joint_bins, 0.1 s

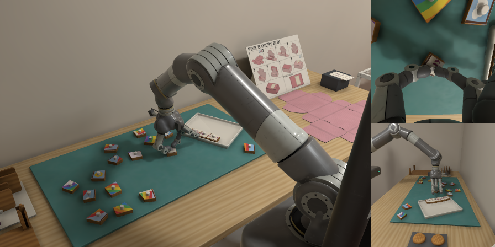R joints -17 52 -26 78 1 62 54, 720 -19 34, 2 -11 -99, 15 -98 11, 6, tips 0 -17 158, 30 124 157, 0 12 160, -30 121 160. Torso joints 769. Base. Camera -216 596 806, 70 -51 -51, -59 -81 0

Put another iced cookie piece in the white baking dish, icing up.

128 128 128 128 128 128 128 4 128 127 128 128 128 128 128 128 128 128 128 128 128 128 128 128
